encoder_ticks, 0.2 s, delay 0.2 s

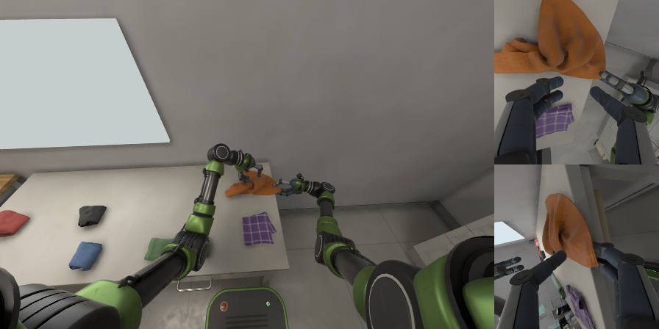R joints 22 23 52 98 -97 75, 614 -192 824, 26 82 -51, -16 -48 -86, 30, tips 0 -24 145, 12 24 147, -12 22 147. L joints -15 26 89 53 -83 123, 611 -58 938, 6 -34 -94, 15 -93 34, 40, tips 0 29 146, 12 -28 147, -12 -28 147. Torso joints 597. Base. Head -3 49. Camera 113 -5 1600, 66 -3 -75, -5 -100 0
2300,2307,2635,3161,947,2905,30,0,-24,145,12,24,147,-12,22,147,1876,2339,3060,2648,1100,3448,40,0,29,146,12,-28,147,-12,-28,147,597,0,0,2048,2016,2602

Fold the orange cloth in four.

2306,2280,2664,3172,976,2899,14,0,-16,145,12,16,147,-12,13,147,1876,2339,3060,2648,1100,3448,40,0,29,146,12,-28,146,-12,-28,146,597,0,0,2048,2015,2603
